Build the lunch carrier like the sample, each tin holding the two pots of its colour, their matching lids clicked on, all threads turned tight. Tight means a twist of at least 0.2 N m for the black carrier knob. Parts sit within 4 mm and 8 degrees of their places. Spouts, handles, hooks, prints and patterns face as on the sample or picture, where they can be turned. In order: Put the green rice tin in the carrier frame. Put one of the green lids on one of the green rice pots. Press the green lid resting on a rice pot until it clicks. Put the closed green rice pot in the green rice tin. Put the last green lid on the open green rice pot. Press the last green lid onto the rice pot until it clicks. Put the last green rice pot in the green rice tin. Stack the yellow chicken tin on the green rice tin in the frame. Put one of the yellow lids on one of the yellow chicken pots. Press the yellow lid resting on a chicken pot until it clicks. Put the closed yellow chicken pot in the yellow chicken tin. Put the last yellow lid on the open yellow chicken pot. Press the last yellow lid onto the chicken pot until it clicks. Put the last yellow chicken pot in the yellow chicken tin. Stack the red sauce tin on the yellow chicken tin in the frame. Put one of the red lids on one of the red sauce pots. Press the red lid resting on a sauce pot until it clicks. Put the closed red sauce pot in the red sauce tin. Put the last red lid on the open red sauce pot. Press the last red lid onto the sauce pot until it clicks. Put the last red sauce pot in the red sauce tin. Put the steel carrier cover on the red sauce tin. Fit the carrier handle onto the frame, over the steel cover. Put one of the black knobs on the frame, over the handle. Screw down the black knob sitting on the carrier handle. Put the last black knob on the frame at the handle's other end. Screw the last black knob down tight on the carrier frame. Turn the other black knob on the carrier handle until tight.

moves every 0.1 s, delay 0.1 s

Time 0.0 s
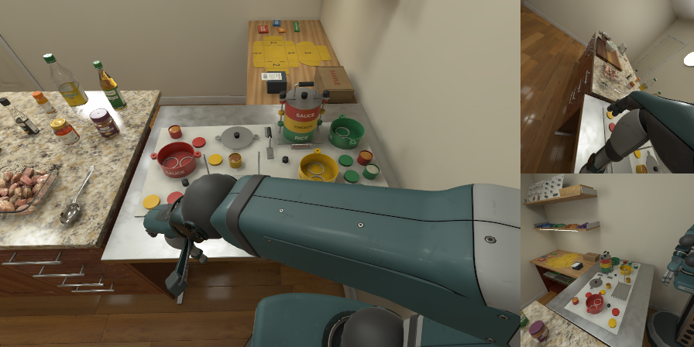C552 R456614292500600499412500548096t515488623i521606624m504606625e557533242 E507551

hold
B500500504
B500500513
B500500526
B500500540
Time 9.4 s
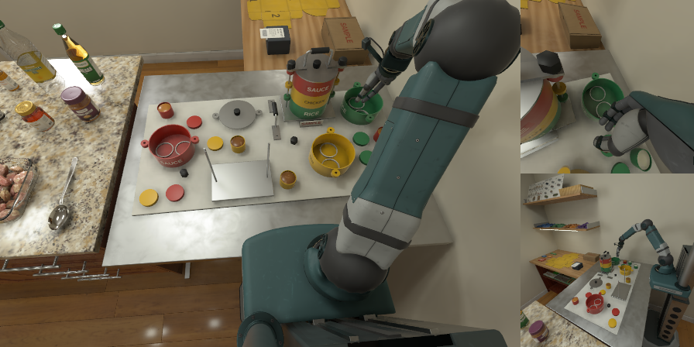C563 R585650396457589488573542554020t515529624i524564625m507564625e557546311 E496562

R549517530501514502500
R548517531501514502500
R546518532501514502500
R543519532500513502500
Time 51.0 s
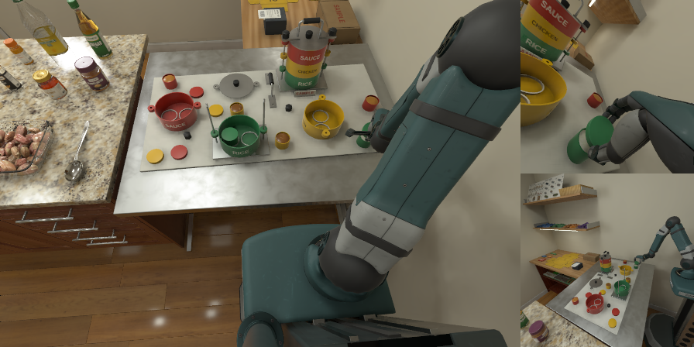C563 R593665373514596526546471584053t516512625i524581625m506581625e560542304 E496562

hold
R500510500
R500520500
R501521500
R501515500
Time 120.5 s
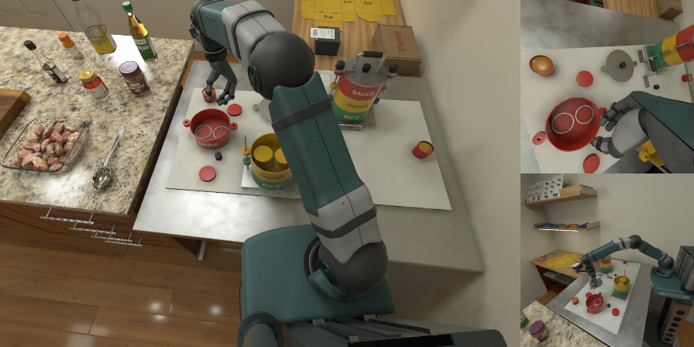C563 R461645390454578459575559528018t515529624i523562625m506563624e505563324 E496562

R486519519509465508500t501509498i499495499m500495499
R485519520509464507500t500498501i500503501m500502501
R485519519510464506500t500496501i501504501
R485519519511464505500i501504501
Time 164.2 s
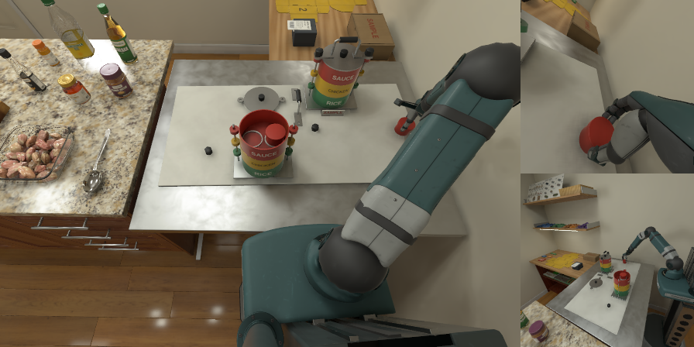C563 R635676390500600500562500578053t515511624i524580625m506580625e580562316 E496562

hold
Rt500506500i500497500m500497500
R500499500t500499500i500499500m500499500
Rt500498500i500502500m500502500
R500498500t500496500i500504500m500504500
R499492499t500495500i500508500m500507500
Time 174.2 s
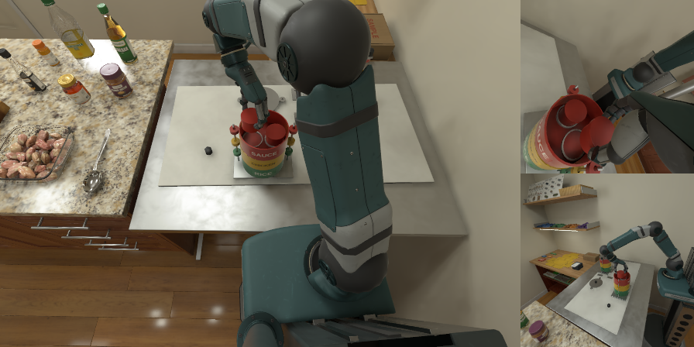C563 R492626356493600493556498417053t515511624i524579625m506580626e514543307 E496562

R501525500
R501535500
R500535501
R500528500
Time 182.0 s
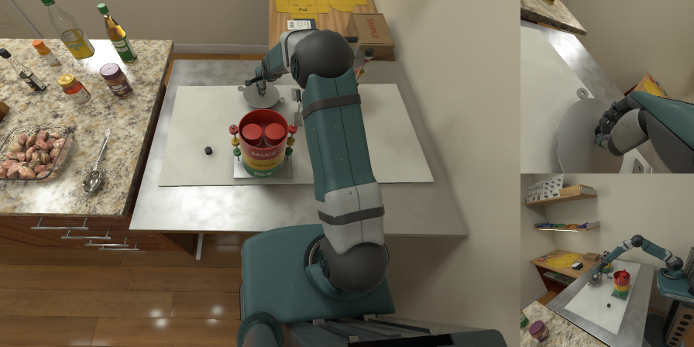C563 R499674430500600500480500598016t516533623i523564625m506564624e523568333 E496562

hold
hold
R500488498
R500476495500499500500
R500463488500498499500
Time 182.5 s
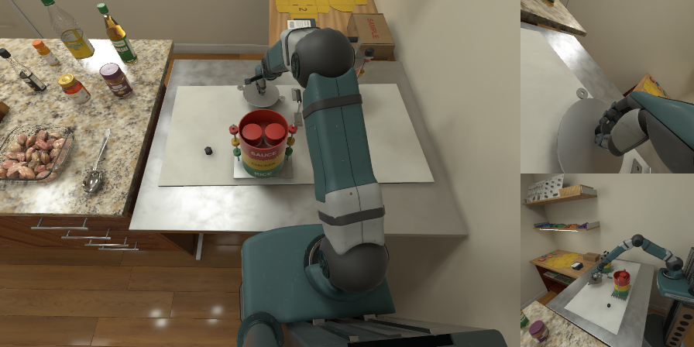C563 R499671429500600500480500598016t516533623i523564625m506564624e523567332 E496562

R500457481499497498500
R500453475499497498500
R500454470499496498500
R500456465499496498500
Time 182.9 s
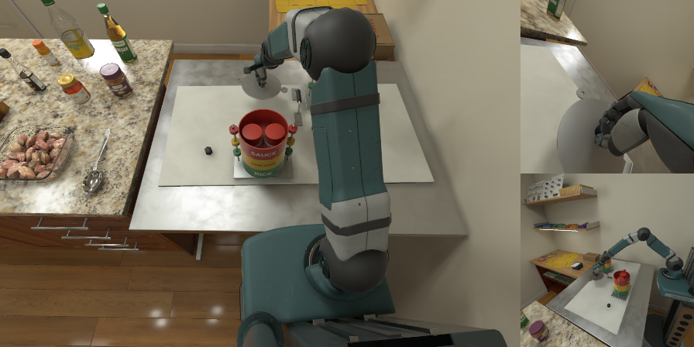C563 R499654421502600500476501597016t516533623i523564625m506564624e524555323 E496562

R500458462499496498500
R500461460499496498500
R500464458499495498500
R500468455499495498500
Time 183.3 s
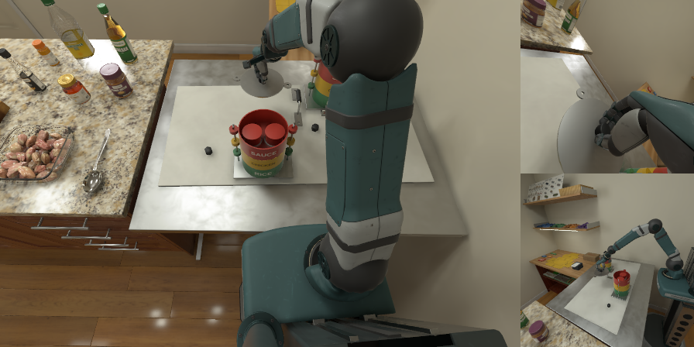C563 R499637406505600500471502596016t516533623i523564625m506564624e526541307 E496562

R500471452499495498500
R500476449499495498500
R500480447500495498500
R500486446501494499500
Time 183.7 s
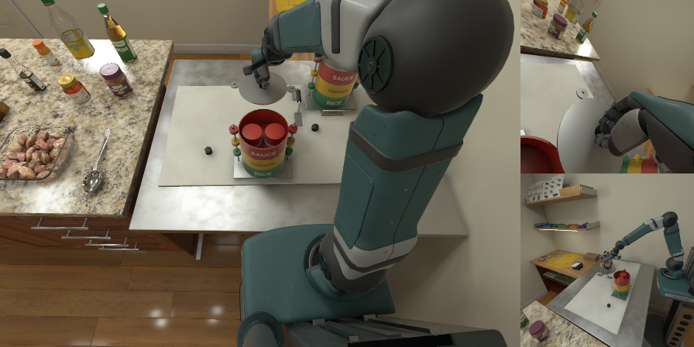C563 R500626386508600500464503593016t516533623i523564625m506564624e530531288 E496562

R500490445501494499500
R500496447501495499500
R501500452501495500500
R500503463501496500500
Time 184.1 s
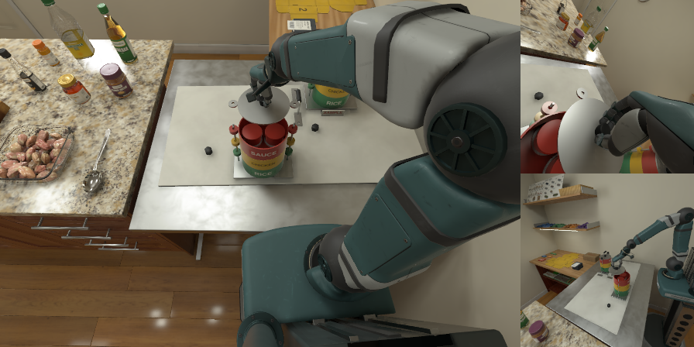C563 R500623365509600503457501590016t516533623i523564625m506564624e535527268 E496562

R500504475500497500500
R499503487
R499501495499499500500
hold
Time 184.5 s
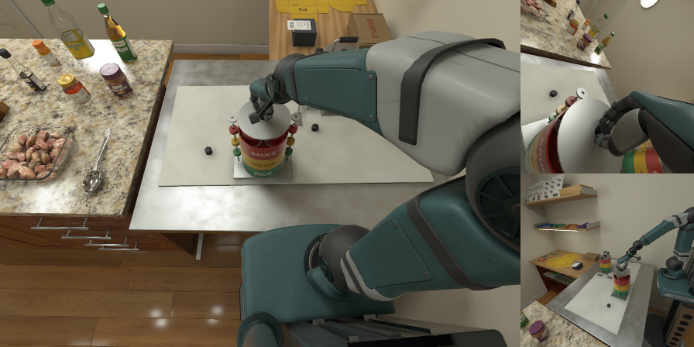C563 R500624356509600505454500589016t516533623i523564625m506564624e538527258 E496562

hold
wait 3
R500503499502500501500
R500508498503500502500
R500510499
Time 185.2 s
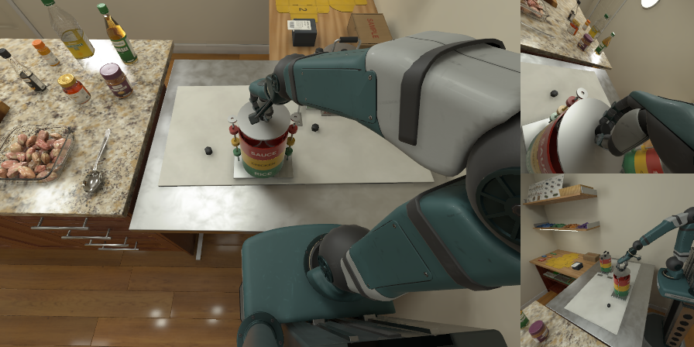C563 R500625355509600505454500589016t516533623i523564625m506564624e538527258 E496562

R500510500
R500509501500500500500
R501507500
R501503499
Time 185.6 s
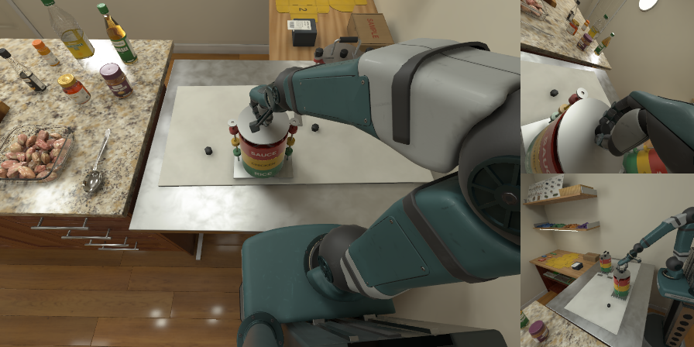C563 R500629355508599507454497589016t516533623i523564625m506564624e538527260 E496562

hold
hold
hold
R500501500
R500502500
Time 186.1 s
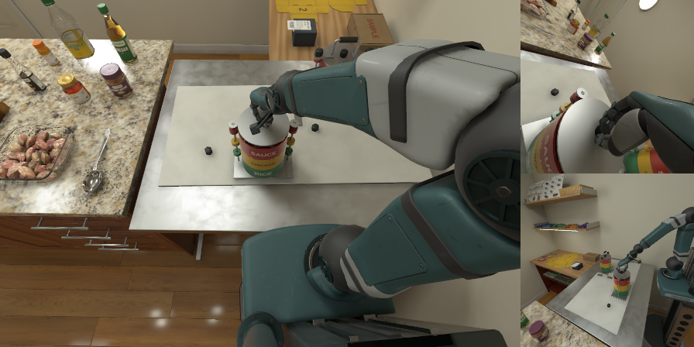C563 R500630355508599507454497589016t516533623i523564625m506564624e537527260 E496562

R500502500
R500501500
Rt501530486m500485493
hold
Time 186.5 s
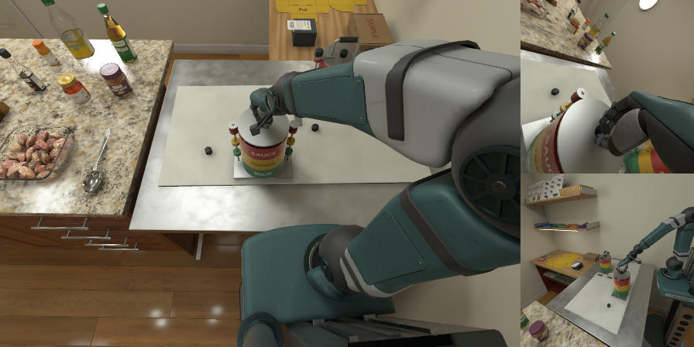C563 R500631355508599507454497589016t516533623i523564625m506564624e537527261 E496562

hold
R500503500
R500507500
R500509500
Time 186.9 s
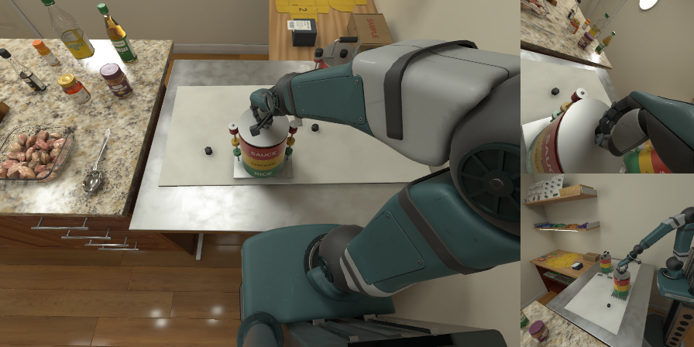C563 R500632355508599507454498589016t515533623i523564625m506564624e537527262 E496562

R500507500
hold
R499501500
R500500500
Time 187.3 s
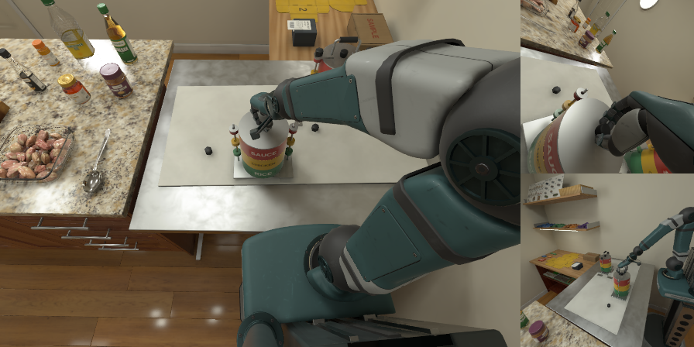C563 R500635355508599507454497589016t515533623i523564625m506564624e536527264 E496562

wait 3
Rt500516495i499492498m500492497
R499499500t500499500i500499500m500499500
Rt500498500i500502500m500502500
R500497500t500496500i499504500m500504500
R500488499t500492500i500507500m500507500
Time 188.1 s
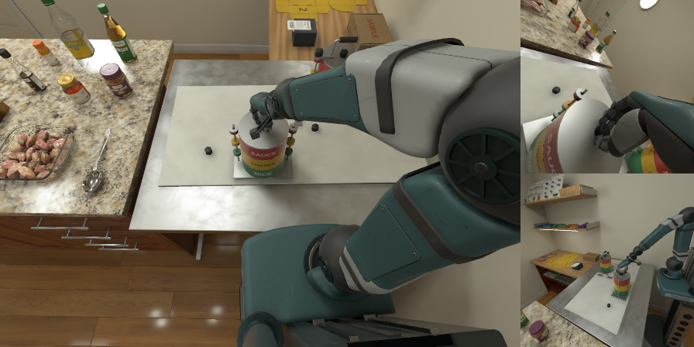C563 R499634355508599507454498589021t515530624i524566625m506566625e536527264 E496562

R501480502500499499500t500492500i500507500m500507500
R504481512498496495500i500502500m500502500
R509489524496494490500
R515498539494491487500i500499500
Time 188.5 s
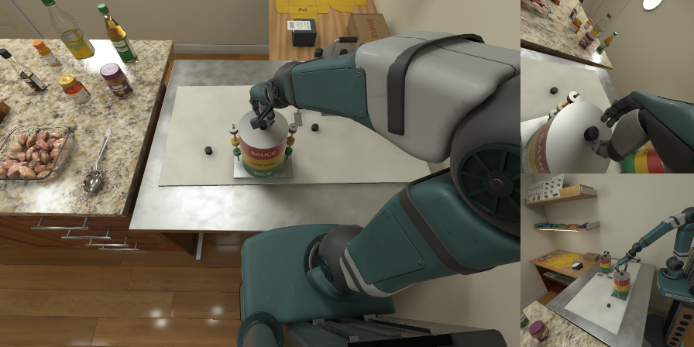C563 R501628358512599506451501587034t515522624i524572625m506572625e537527262 E496562

R520505548493489485500
R523512551492486484500t500500501
R524517551491484485500
R524521549491482486500
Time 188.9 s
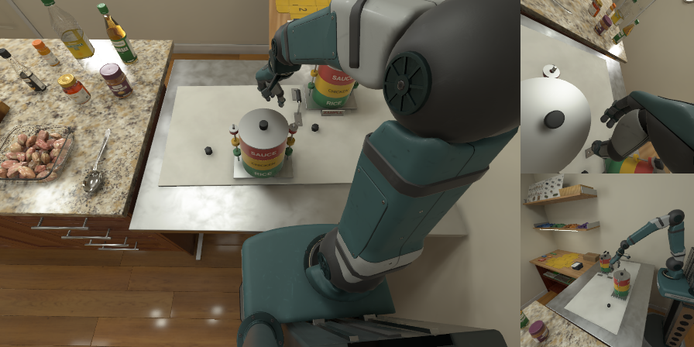C563 R509630377532595498439522576034t515522624i524571625m506571625e532529280 E496562

R524523547490481487500
R524526546489480488500
R524528545489479490500
R524529544489479491500
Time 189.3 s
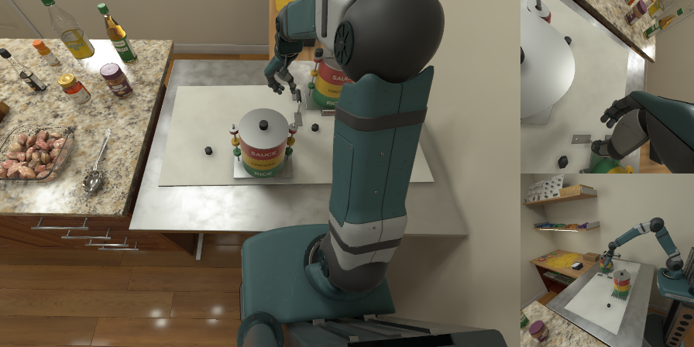C563 R520640396549587495427544552034t515522625i524571625m506571625e529539305 E496562

R524530543489479493500
R524530542489479494500
R523530541489480496500
R519525533490483497500
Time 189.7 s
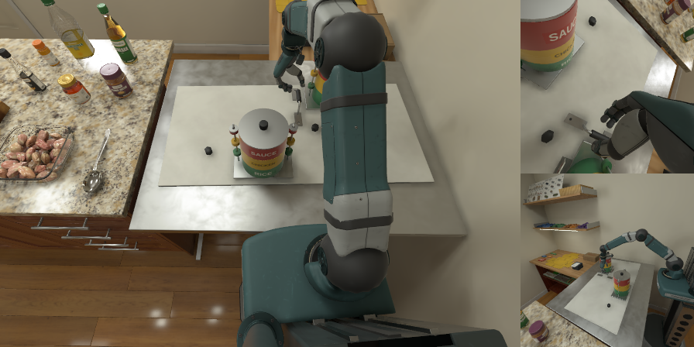C563 R530652413558581497421558520034t515522625i524571625m506571625e530558327 E496562

R513519523492487499500
R507510512496492499500
hold
hold
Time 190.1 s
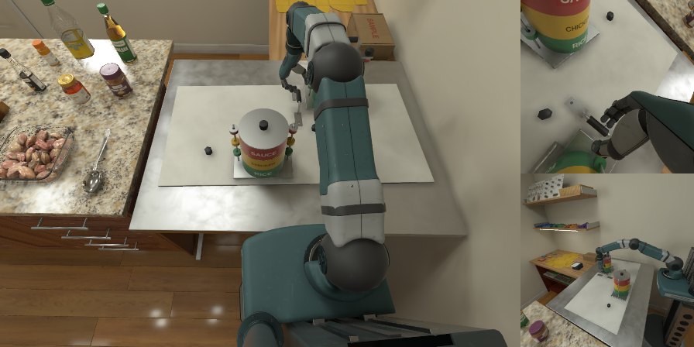C563 R535659421560580498420560501034t515522625i524571625m506571625e532578339 E496562

hold
hold
R500509500
R500519500500500500500
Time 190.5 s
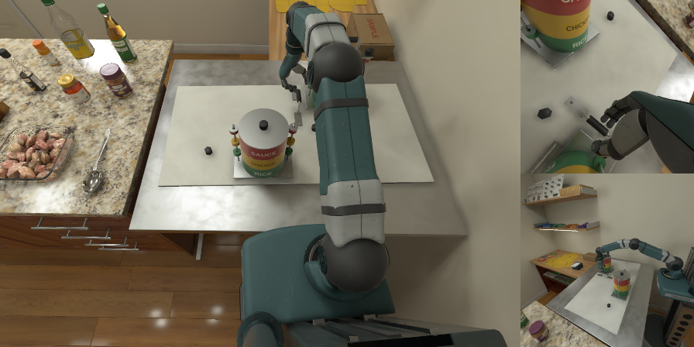C563 R535659421560580499420560502034t515522625i524571625m506571625e532578339 E496562

R500525500
R500524500
R500518500
R500513500t500507500i500495501m500495501
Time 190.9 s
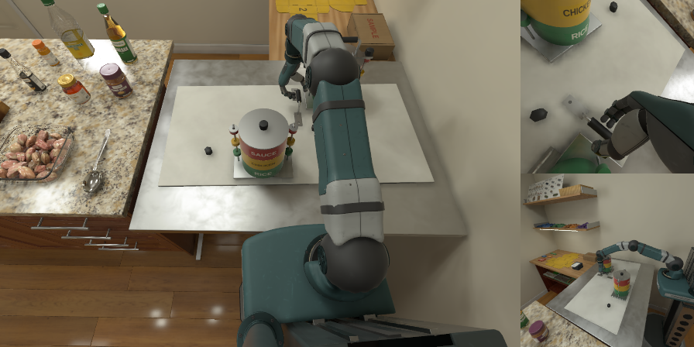C563 R535669421560580498420560501034t515522625i524571625m506571625e532581341 E496562

R500507500t500513500i500489501m500489501
Ri500489500m500489500
R500501500t501512497i499493498m500494498
R500500500t503524490i498489495m499489494
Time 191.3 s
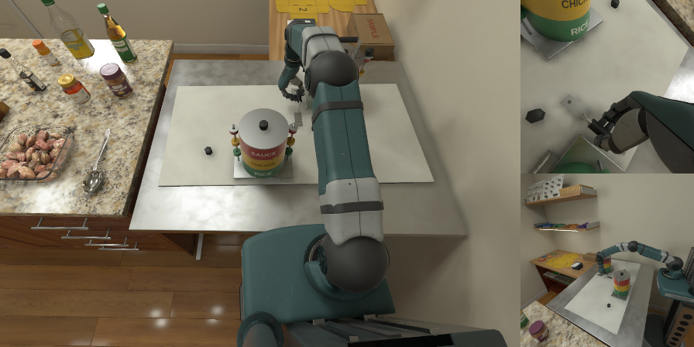C563 R535672421560580499420560502015t515532625i524562626m506562626e532583341 E496562

Rt503528488i498488495m499487493
Rt503529487i498485494m499485493
Rt504532484i498483493m499483491
Rt504531485m499483492
Rt503530486i497484494m499484492
Rt503529486
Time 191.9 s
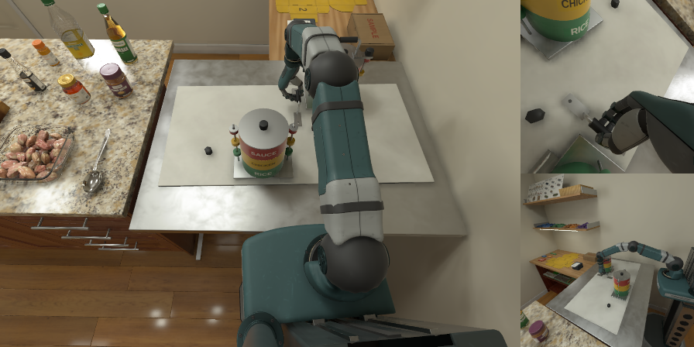C563 R535672421560580499420560501011t515535624i524562625m505562625e532583341 E496562

Rt503527487i497485494m500485493
Rt503526489i498486495m501486494
R500499500t503525489
R500492500
R500484500
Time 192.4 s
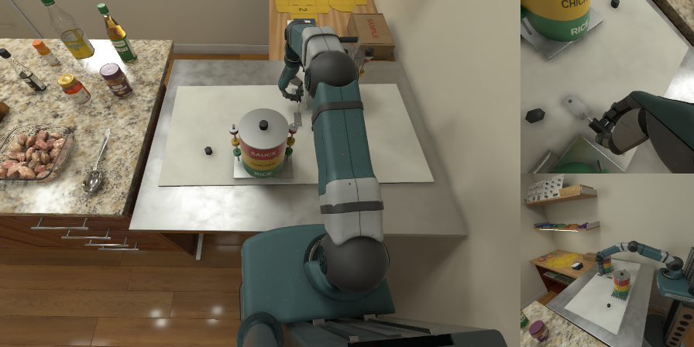C563 R535672421560580499420560501012t515535623i523562625m507562625e532583341 E496562

R500481500
R500483500
R500489500t502524490i499487495m499487494
hold
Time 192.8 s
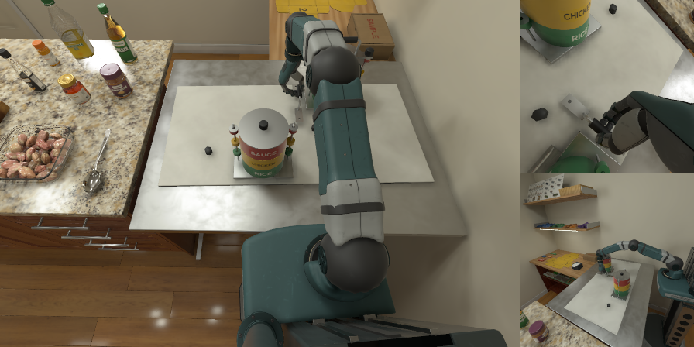C563 R535665421560580499420560502012t515535623i523562625m507562625e532580340 E496562

hold
Ri498488496
Rt503524490m498487494
hold
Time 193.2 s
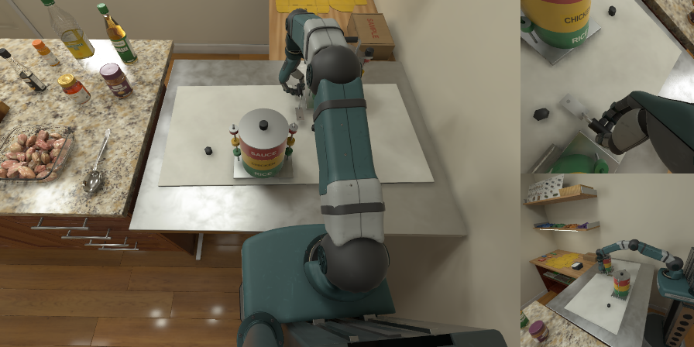C563 R535664421560580499420560501012t515535624i524561625m507562625e532580340 E496562

hold
R499494499500503500500
R497487498500507500500
R492480496500512500500
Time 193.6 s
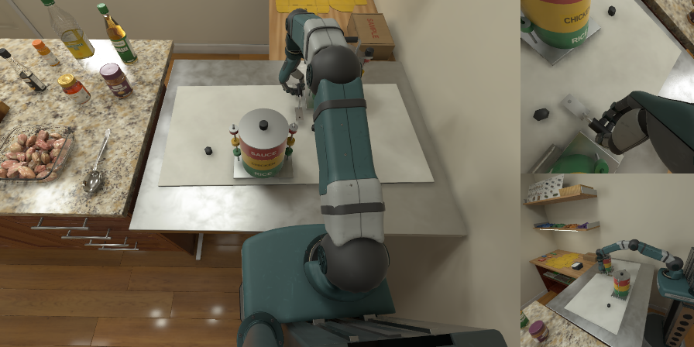C563 R535664421560580498420560503012t515535624i524562625m506562625e532579340 E496562

R488476494500515500500
R484473491500517500500
R483471489501518500500
R482471487501519500500
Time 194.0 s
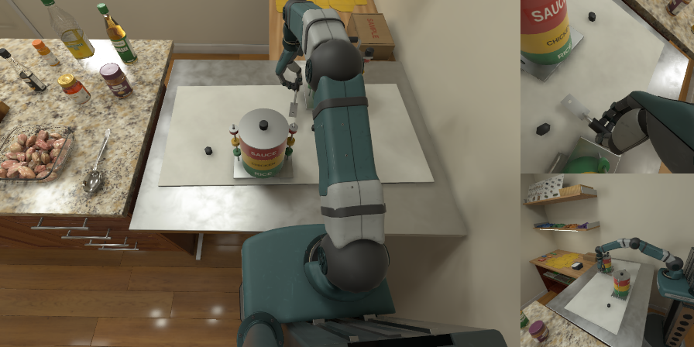C563 R530654418559580486422560518012t515535624i524562625m506562625e530574338 E496562

R482471486500519500500
R482472485500520500500
R482472485500519500500
R482472482500519500500
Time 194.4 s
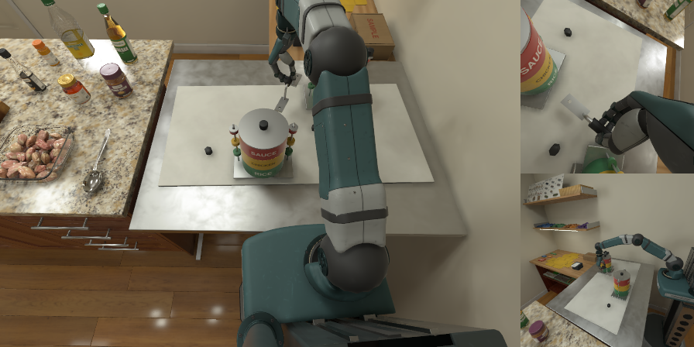C563 R522643412553580472430560539012t515535624i524562625m506562625e528566332 E496562

R483473481500519500500
R484474479500519500500
R485475477500519500500
R486476474500519500500
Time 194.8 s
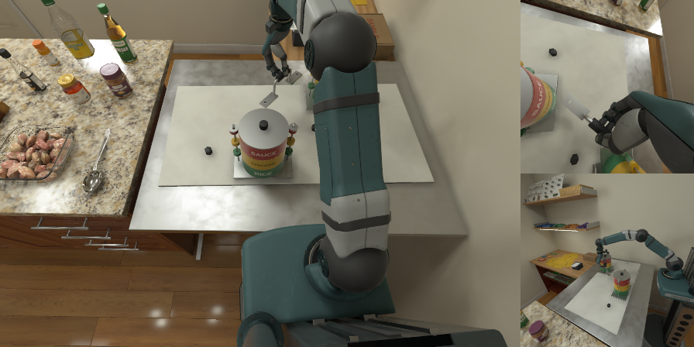C563 R515632404543580459443559557012t515535624i524562625m506562625e526557326 E496562

R486477472500519500500
R486478469500519500500
R487480467499519500500
R489481463499519500500
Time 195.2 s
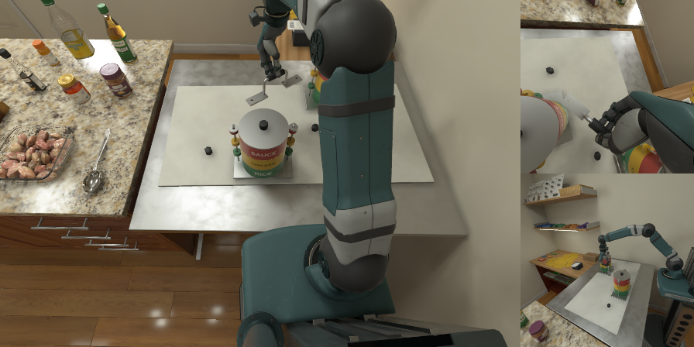C563 R508622392530581449460559570012t515535624i524562625m506562625e526547315 E496562

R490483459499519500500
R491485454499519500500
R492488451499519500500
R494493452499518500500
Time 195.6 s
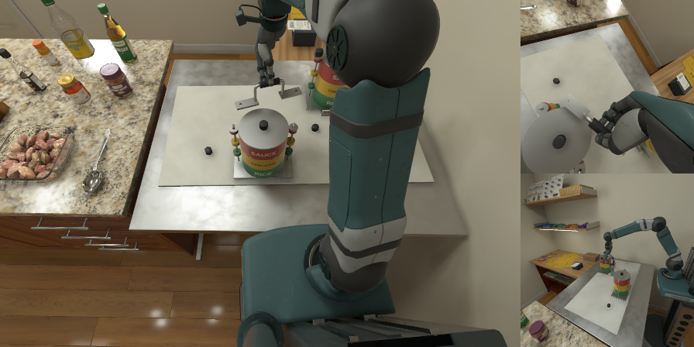C563 R503616376515580442480559578012t515535624i524562625m506562625e527537300 E496562

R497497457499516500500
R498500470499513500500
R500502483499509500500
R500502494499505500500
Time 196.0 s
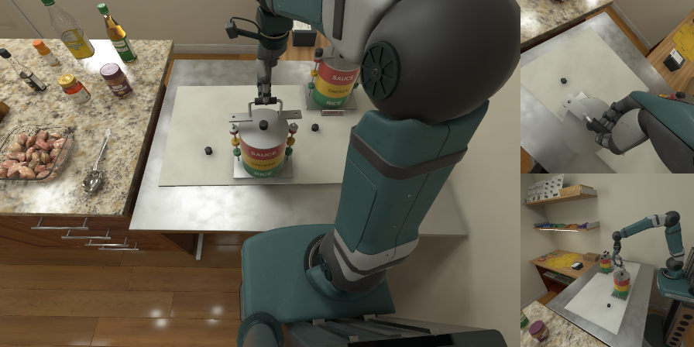C563 R500614358501580440499560580012t515535623i524562625m506562625e530530285 E496562

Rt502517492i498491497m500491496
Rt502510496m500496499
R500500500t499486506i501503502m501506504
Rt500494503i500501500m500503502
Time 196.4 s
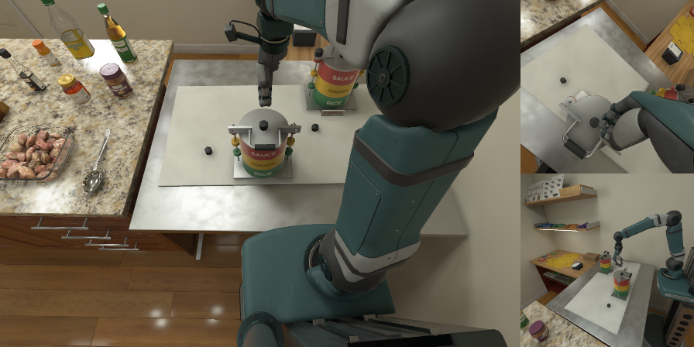C563 R500615356498580440502560580000t516549619i523556623m506553621e530530284 E496562

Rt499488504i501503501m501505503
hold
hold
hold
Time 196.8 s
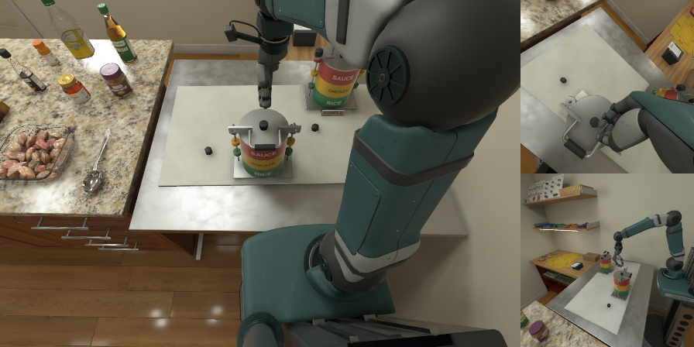C563 R500615356498580439502561580006t515537624i524558625m507558625e530530284 E496562

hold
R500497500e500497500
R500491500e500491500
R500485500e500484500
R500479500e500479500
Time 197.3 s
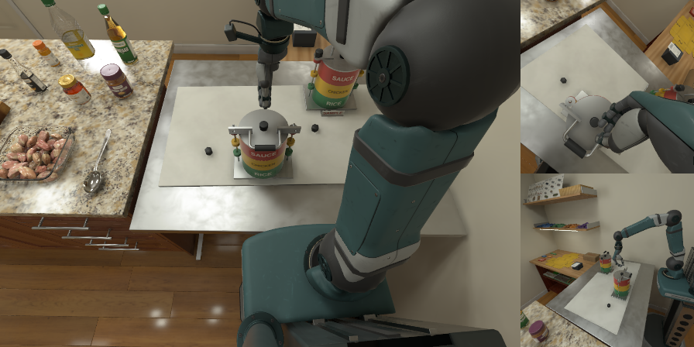C563 R500614356498580439502561580008t515535624i524559625m507558625e530530284 E496562

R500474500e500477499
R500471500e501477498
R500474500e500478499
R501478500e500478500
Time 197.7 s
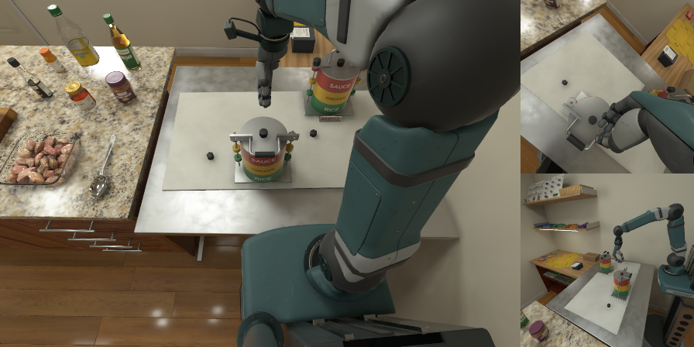C563 R500613356498580440502560580008t515535624i524559625m507558625e530530283 E496562

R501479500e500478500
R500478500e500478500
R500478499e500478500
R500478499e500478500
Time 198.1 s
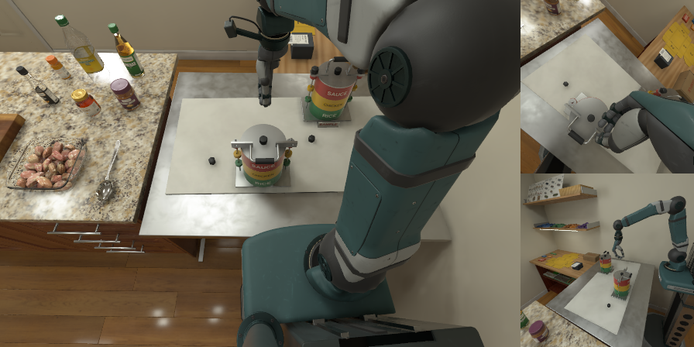C563 R500613356498580440502561580008t515535624i524559625m507558625e530530283 E496562

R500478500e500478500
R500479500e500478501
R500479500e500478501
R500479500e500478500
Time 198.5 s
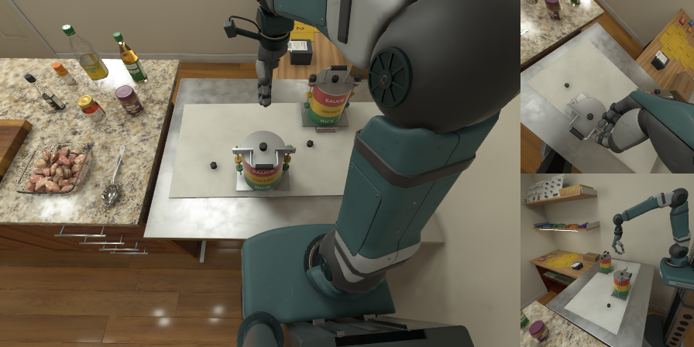C563 R500613356498580440502561580008t515535624i524559625m507558625e530530283 E496562

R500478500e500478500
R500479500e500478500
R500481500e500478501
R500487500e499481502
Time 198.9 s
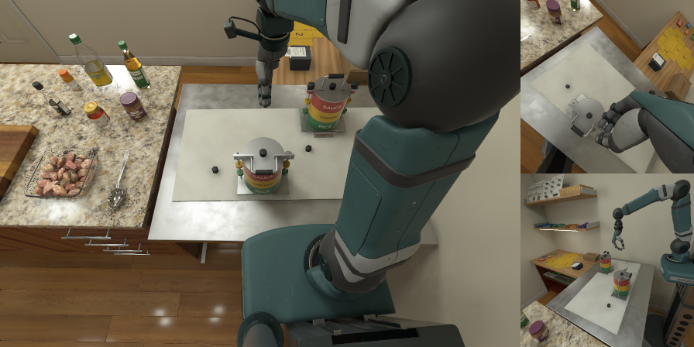C563 R500613356498580440502560580008t515535624i524559625m507558625e530530283 E496562

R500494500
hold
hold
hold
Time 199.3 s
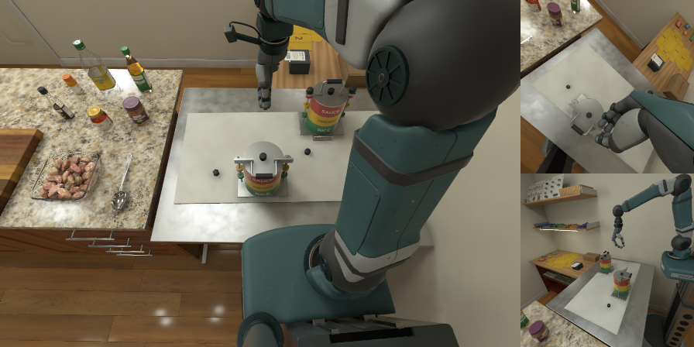C563 R500615356498580439502561579008t515535624i524559625m507558625e530530284 E496562

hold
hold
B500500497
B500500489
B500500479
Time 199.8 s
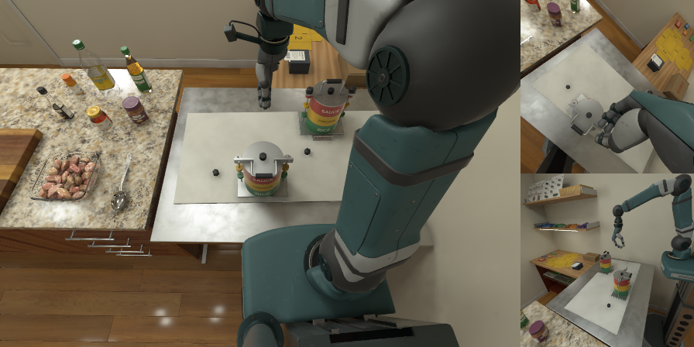C563 R500615356498580439502561580008t515535624i524559625m507558625e530530284 E496562

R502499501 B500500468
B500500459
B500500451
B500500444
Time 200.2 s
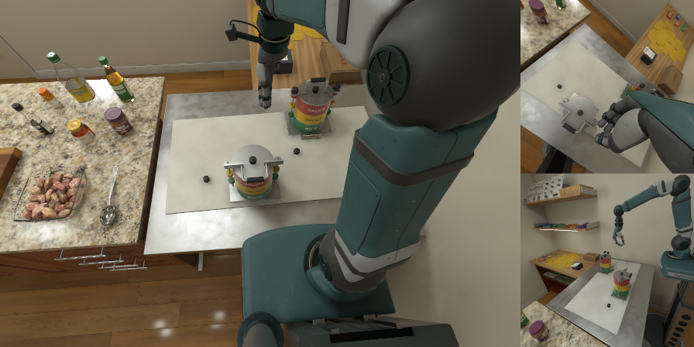C563 R501614357498580439502561580008t515535624i524559625m507558625e529530284 E496562

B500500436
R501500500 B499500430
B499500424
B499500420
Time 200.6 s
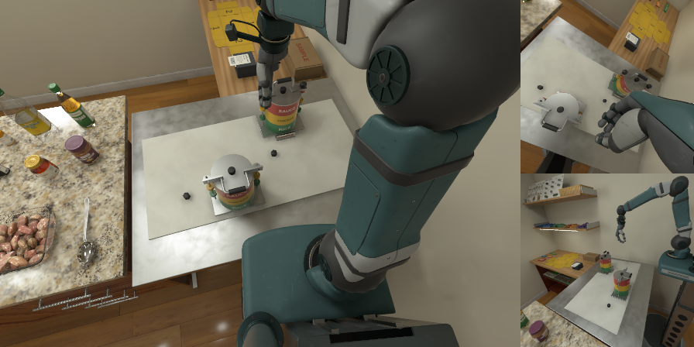C563 R501614356498580439502561580008t515535624i524559625m507558625e529530283 E496562

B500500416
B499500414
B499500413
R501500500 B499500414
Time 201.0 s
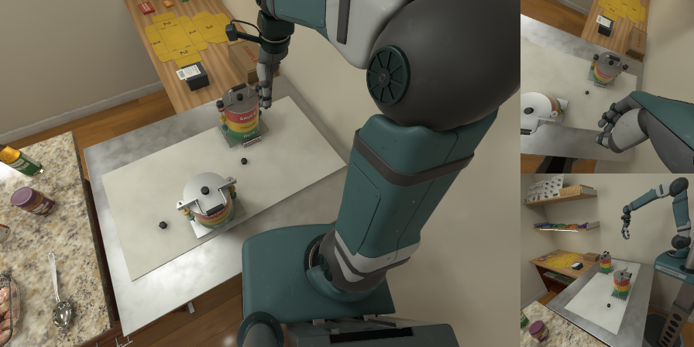C563 R501615356498580439502561579008t515535624i524559625m507558625e529530283 E496562

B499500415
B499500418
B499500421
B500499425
